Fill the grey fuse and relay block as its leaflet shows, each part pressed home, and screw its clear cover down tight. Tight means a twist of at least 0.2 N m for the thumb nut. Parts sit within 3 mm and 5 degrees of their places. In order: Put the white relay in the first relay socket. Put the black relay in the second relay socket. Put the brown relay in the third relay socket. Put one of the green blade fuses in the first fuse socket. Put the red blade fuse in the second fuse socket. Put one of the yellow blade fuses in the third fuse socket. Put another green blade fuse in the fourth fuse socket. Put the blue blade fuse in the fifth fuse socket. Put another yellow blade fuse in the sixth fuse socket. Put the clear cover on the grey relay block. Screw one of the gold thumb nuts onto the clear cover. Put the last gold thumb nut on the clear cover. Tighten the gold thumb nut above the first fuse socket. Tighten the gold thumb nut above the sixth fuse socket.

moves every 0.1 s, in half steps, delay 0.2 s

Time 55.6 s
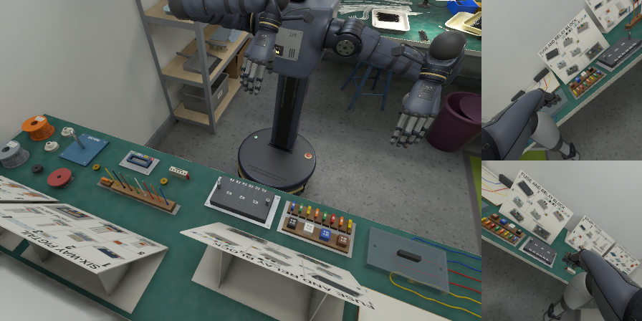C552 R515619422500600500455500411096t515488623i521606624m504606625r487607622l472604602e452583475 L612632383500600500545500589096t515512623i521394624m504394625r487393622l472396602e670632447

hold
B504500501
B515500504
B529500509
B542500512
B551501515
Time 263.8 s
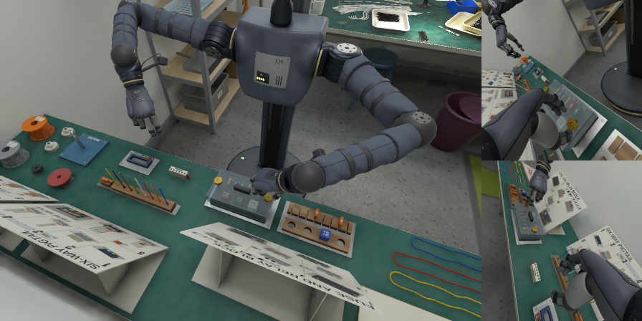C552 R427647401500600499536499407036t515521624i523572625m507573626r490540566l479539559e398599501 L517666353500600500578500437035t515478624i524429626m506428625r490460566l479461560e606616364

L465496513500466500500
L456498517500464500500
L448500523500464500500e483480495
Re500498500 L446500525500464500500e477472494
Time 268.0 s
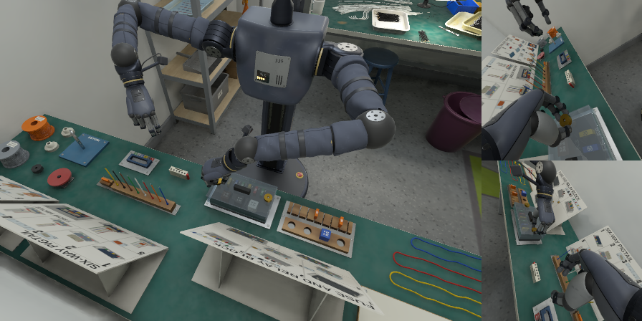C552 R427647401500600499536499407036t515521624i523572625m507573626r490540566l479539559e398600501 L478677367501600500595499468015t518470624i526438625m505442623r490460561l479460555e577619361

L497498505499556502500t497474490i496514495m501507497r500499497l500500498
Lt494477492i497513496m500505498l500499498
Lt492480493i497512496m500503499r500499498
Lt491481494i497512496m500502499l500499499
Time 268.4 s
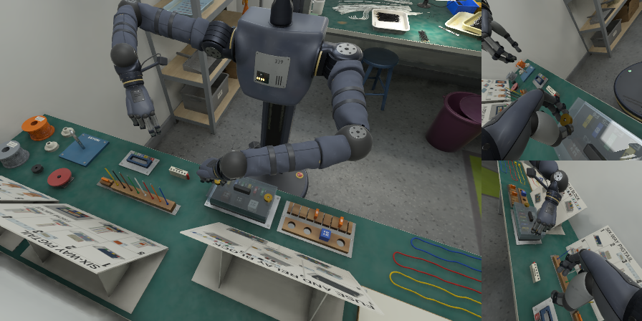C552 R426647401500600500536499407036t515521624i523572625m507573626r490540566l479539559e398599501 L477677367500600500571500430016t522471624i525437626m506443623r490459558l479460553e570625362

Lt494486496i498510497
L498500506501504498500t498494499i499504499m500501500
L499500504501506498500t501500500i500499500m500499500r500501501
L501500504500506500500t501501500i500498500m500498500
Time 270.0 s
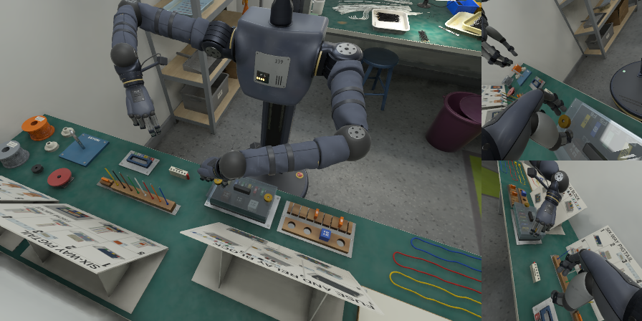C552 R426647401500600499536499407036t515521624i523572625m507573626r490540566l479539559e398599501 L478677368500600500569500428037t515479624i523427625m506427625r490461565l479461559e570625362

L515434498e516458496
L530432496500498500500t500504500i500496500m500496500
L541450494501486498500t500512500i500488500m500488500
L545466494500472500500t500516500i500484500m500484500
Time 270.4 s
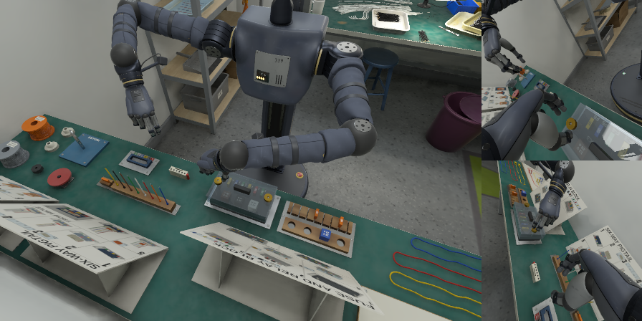C552 R426647401500600499536499407036t515521624i523572625m507573626r490540566l479539559e398599501 L482662368500600500570500429041t515481624i523425625m506425625r490460566l478461559e573618361

L560472491502464501500
L577466490502462501500
L586464490500462500500e602470515
L586466490500464500500e600468523
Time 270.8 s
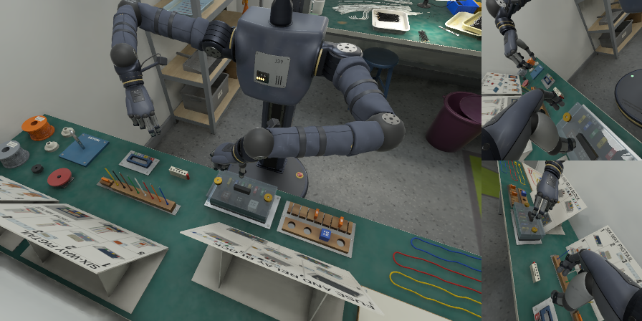C552 R426647401500600499536499407036t515521624i523572625m507573626r490540566l479539559e398599501 L497656366500600500587500450069t515495624i524411625m506411625r490460566l478461559e591613361

L584466489500464500500
L584464489501462498500
L584466489501462498500
L582466489500464500500
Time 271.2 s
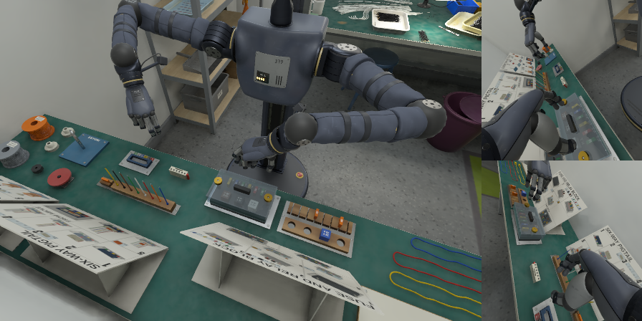C552 R426647401500600499536499407036t515521624i523572625m507573626r490540566l479539559e398599501 L513649364500600500596500473070t515496624i524411625m506411625r490460566l478461559e613608368

L569470492500470500500
L551478495502478499500
L528488495501488498500
L509498498
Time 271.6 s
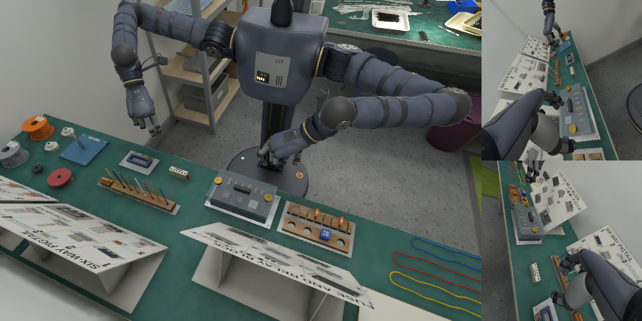C552 R427647401500600499536499407036t515521624i523572625m507573626r490540566l479539559e398599501 L528642362499600500600501496070t515496624i524411625m506411625r490460566l478461559e628607376

hold
hold
hold
hold
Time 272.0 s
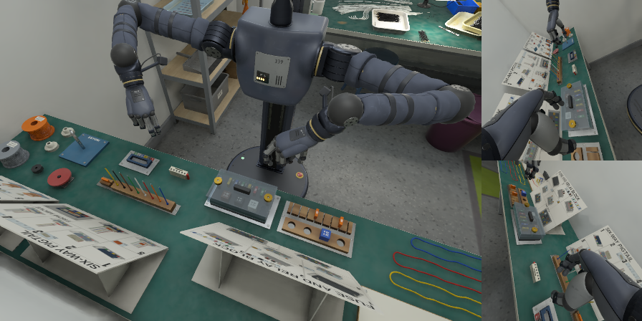C552 R426647401500600499536499407036t515521624i523572625m507573626r490540566l479539559e398599501 L529642362500600500600500498070t515496624i524411625m506411625r490460566l478461559e629607377

hold
hold
hold
hold
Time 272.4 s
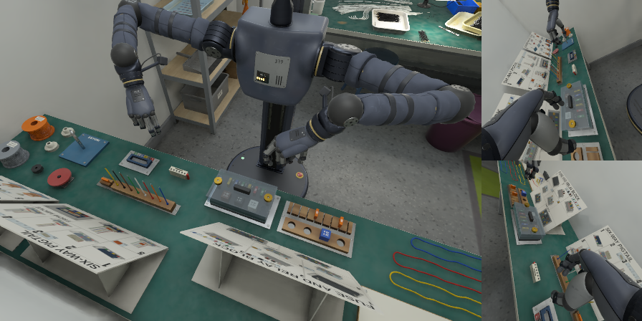C552 R426647401500600499536499407036t515521624i523572625m507573626r490540566l479539559e398599501 L529642362500600500600500498070t515496624i524411625m506411625r490460566l478461559e629607377

hold
hold
hold
hold
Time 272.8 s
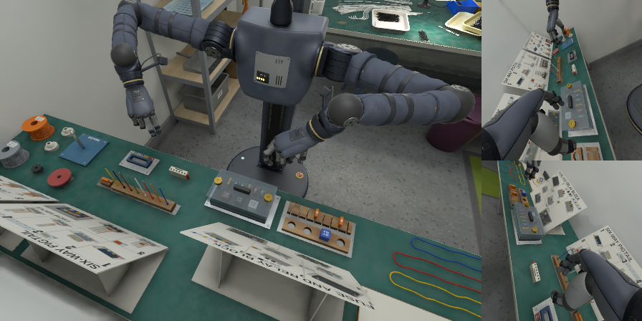C552 R426647401500600499536499407036t515521624i523572625m507573626r490540566l479539559e398599501 L529642362500600500600500498070t515496624i524411625m506411625r490460566l478461559e629607377

done
